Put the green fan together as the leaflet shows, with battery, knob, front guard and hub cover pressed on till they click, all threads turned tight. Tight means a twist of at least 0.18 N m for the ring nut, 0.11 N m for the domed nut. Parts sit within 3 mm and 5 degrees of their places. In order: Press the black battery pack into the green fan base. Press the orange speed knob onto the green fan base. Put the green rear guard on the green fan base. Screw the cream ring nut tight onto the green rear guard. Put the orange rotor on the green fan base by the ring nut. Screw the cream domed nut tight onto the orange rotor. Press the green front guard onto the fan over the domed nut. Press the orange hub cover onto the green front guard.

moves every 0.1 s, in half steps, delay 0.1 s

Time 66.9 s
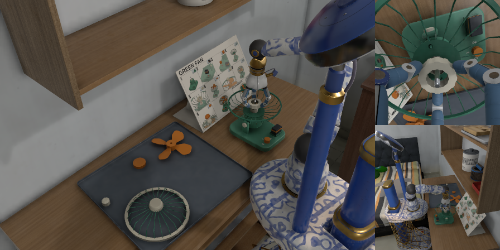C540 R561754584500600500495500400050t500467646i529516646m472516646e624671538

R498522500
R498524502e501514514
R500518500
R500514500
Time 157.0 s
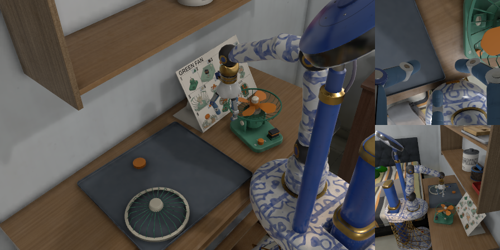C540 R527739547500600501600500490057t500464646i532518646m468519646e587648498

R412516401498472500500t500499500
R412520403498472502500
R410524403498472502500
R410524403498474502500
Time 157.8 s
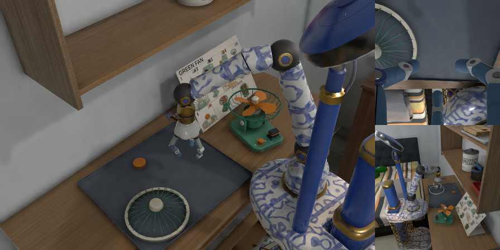C540 R489749505500600500595500530058t500463646i532518646m468519646e566655510

R412540407498476502500e406540453
R414544407500478502500e410546449
R421548412500480502500e416552453
R430554423500486502500e426552452
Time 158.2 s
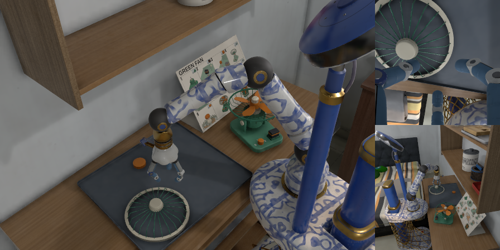C540 R470758484501600500588499547058t500463646i532518646m468519646e546664501

R448554446500492502500e444544456
R470548470e467528467
R485536489e482516479
R494524496
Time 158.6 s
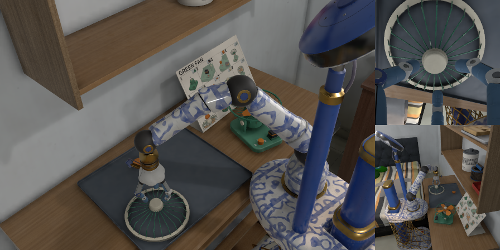C540 R460768474501600500586499551058t500463646i532518646m468519646e533673492

R498514500
hold
hold
hold
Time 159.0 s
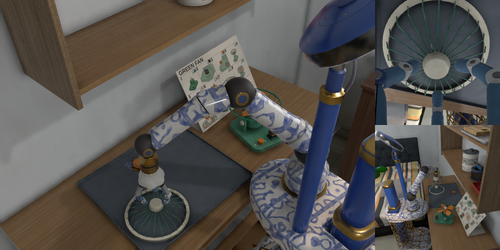C540 R460771474500600500586500551058t500463646i532518646m468519646e532675491

R500510498
R502520498e497504490
R502524498e495504484
R500524498e493508489
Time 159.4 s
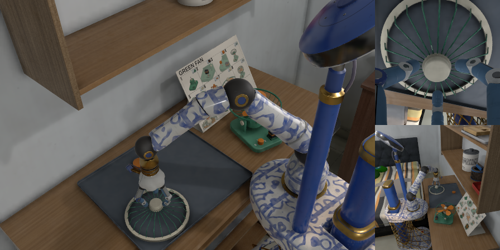C540 R460774473500600500586500551058t500463646i532518646m468519646e531675490

R500522498
R500514500
R500506500
hold
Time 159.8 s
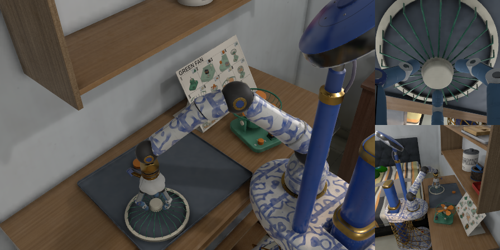C540 R460778473500600500586500551058t500463646i532518646m468519646e530677489

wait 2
Rt500505500i496498500m505497500
Rt500510500i491495500m509494500
Rt500511500i490495500m509494500
Rt500505499i492496498m508496498
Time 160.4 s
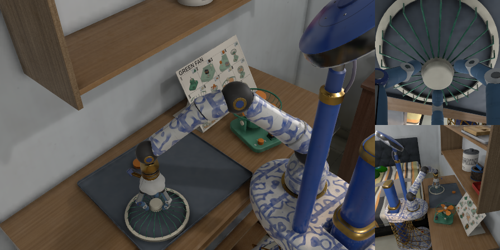C540 R460778473500600500586500551050t500467646i529517646m472517647e530677489

Rt500500501i499500500m501500500
Rt500505499i493496498m508496498
Rt500516494i482489492m519489491
Rt500524488i471483483m530483482
R500490500t500525487i470483481m531483480
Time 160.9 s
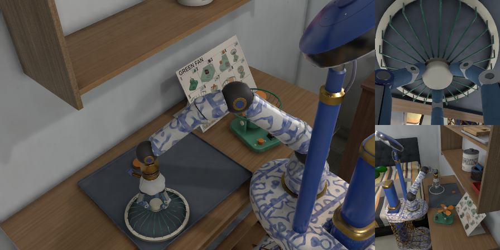C540 R460778473500600500586500551037t500473646i523513646m477513646e530677489

R502476502t500524488m530483481
R513458513t500523489
R531440534
R551430558
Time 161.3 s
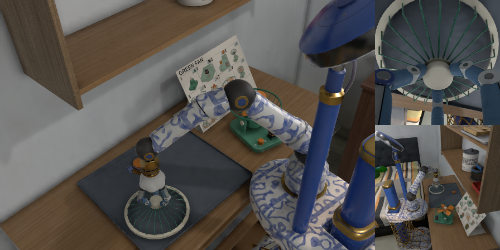C540 R461773474500600500586500551035t500475645i523513646m478513646e532674489

R568430577
R579432588
R584436594
R586440595
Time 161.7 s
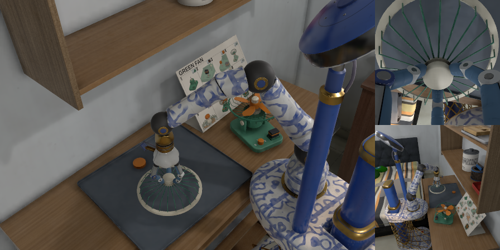C540 R475759489499600500586500551035t500475645i523513646m478513646e549661495

R586444595500500498500
R586446595
R586448597500500498500
R588450599
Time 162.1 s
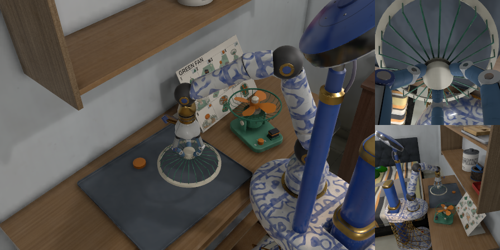C540 R493746509499600500586500552035t500475645i523513646m478513646e568652497

R588452599
R588454599500500500500
R588456599
R588458599
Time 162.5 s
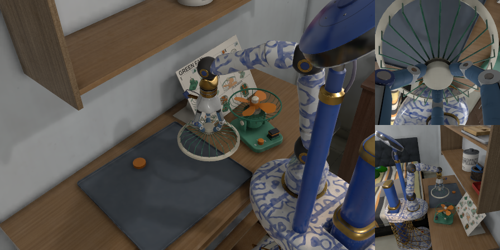C540 R512736530499600500586501552035t500475645i523513646m478513646e582649494

R588460601
R591462603
R591464603500502498500
R591468603
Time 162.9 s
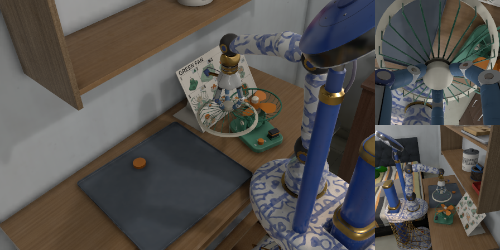C540 R532728552499600500586501551035t500475645i523513646m478513646e588648494

R591472605
R588482599
R579494590
R562506571
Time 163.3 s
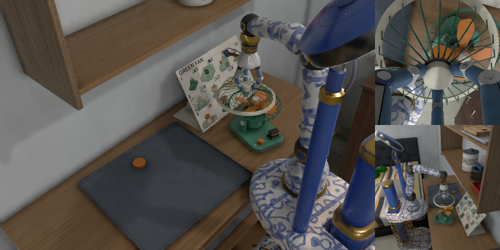C540 R552722573499600499586501551035t500475645i523513646m478513646e587649500

R538522545
R518526521
R506522506t500522490i469483481m530484481
R502514502502500500500
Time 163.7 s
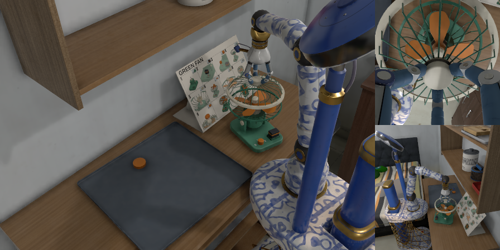C540 R561726584500600499586500551035t500475645i523513646m478513646e585650507

hold
hold
R500498498
hold
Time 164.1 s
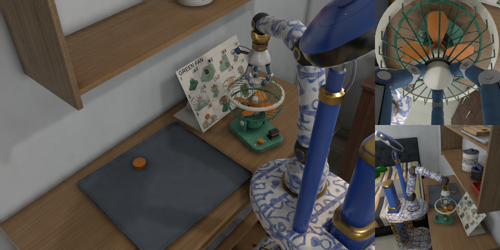C540 R562727584500600500586500551035t500475645i523513646m478513646e585650507

R500504500
R500516500
R500528500502500498500
R500540500502502498500
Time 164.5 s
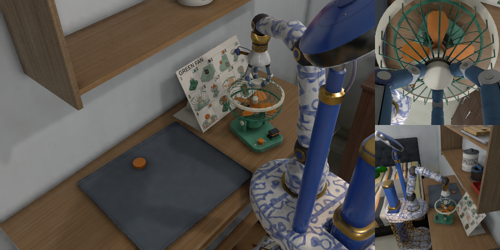C540 R562729584500600500586500551035t500475645i523513646m478513646e585650507

R498544500502502498500
R500540500502502498500
R500530498
R500522498
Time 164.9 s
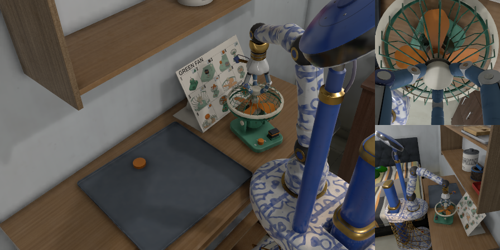C540 R561738584502600501587498550035t500475645i523513646m478513646e583651509

R500518500
R500516500
R500518500
R500524500
